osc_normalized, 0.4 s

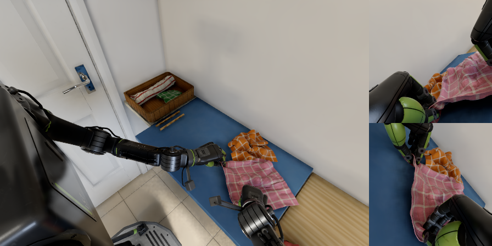R 443 -207 14, 1 0 -100, 91 42 1, 0, tips 17 44 121, 21 57 125, 4 54 124, -12 52 121, -28 54 109. L 504 -57 41, 49 -20 -85, -78 32 -53, 0, tips 15 -41 125, 22 -52 126, 4 -48 126, -12 -47 122, -28 -49 109. Base. Camera 162 -265 669, 44 54 -72, 75 -66 -4

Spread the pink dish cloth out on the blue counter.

[0.012, 0.008, 0.070, 0.000, 0.000, 0.000, 1.00, 0.000, 0.000, 0.000, 0.000, 0.000, 0.000, 0.000, 0.000, 0.000, 0.000, -0.007, 0.000, 0.000, 0.000, 0.000, 0.010, 0.019, 0.044, 0.007, 0.015, -0.001, 1.00, 0.000, 0.000, 0.000, 0.000, 0.000, 0.000, 0.000, 0.000, 0.000, 0.000, 0.000, 0.000, 0.000, 0.000, 0.000, 0.000, 0.000, 0.000]
